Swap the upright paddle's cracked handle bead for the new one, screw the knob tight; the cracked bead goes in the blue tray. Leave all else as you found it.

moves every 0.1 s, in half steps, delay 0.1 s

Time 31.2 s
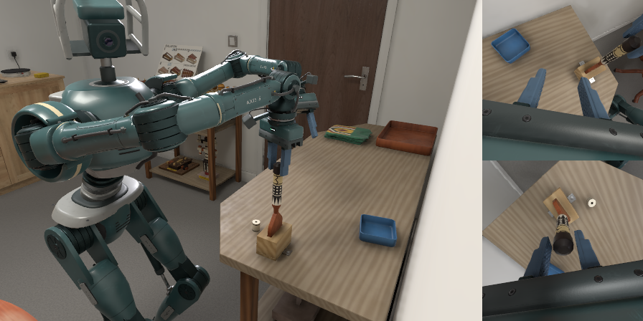C524 R523591440500600500461500592035e462546398 L546581475519577439405500470049e496543573

R500500500500608500500
R500500500500606500500e496488500
R500500500499606503500
R500498500499606503500
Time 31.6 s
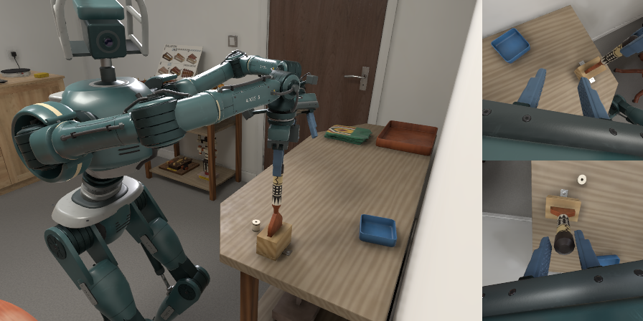C524 R523591440500600500540500592035e461545398 L546581475519577439405500470049e496543573

R500500500500606500500e497490499
R500500500500606500500
R500500500501606502500
R500500500501602502500e496488502
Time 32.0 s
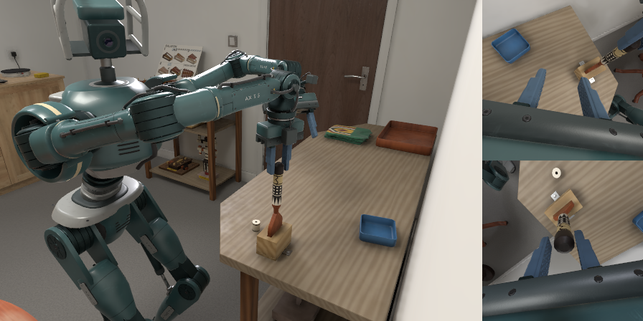C524 R523591440500600500594500534035e461543398 L546581475519577439405500470049e496543573

R500500500498578501500
R500500500498546501485
R500500500500508500500
R500500500500472500500
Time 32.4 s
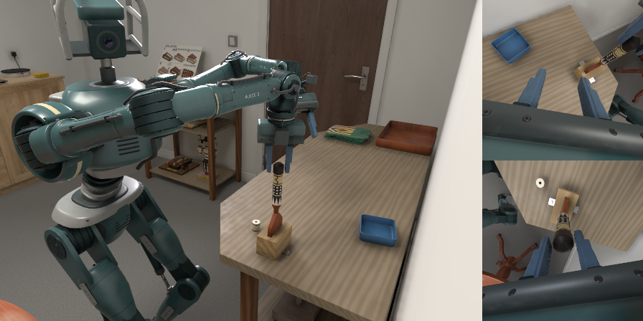C524 R523591440500600500600500498028e461542399 L546581475519577439405500470049e496543573

R500500500502434499500
R500500500502404499500e500506496
R500500500499392498500
R498500501499390498490
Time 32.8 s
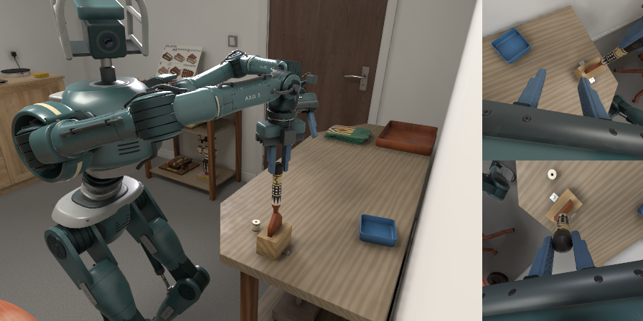C524 R523591440500600500581500558027e461543398 L546581475519577439405500470049e496543573

R500500500502390499500
R500500500502390499500e501508497
R500500500502390499500
R501500502502390499500
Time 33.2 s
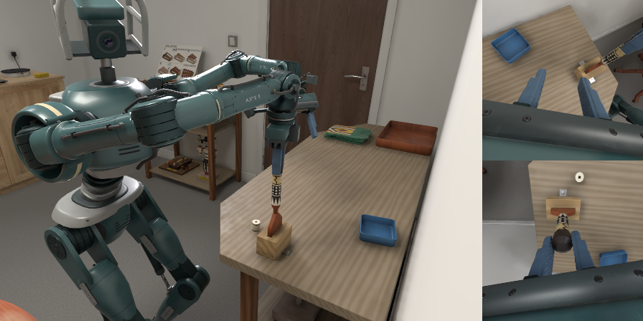C524 R523591440500600500511500599027e462545398 L546581475519577439405500470049e496543573

R500502500502390499500e501506497
R498502501502390499500
R500502500502390499500
R501502502502390499500e502506499
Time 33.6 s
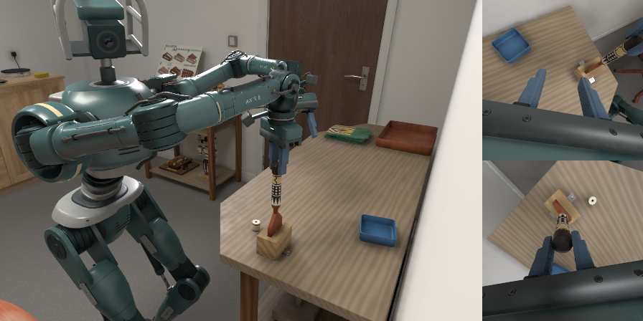C524 R523591440500600500434500575027e462547397 L546581475519577439405500470049e496543573

R500502500502390499500
R498502501502390499500
R500502500500392500500
R500502500500392500500e501502502
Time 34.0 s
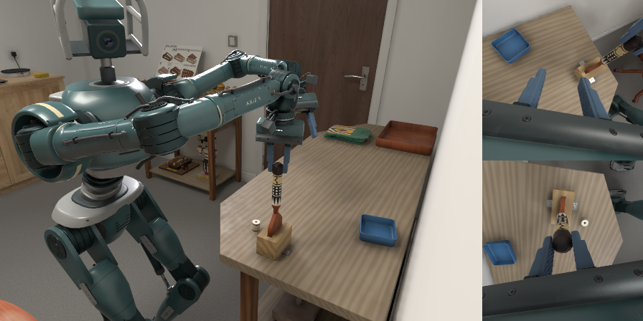C524 R523591440500600500400500501027e463549397 L546581475519577439405500470049e496543573

R500502500500390500500
R499502498500390500500
R500502500502390499500
R500502500502390499500e503502501
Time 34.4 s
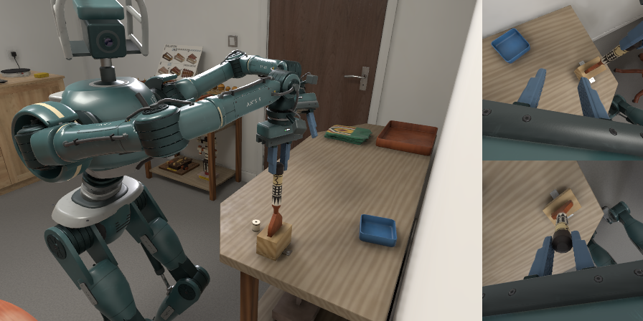C524 R523591440500600500432500427027e463550397 L546581475519577439405500470049e496543573

R500502500502390499500
R500502500502390499500
R500502500502390499500e499500498
R500502500502398499500
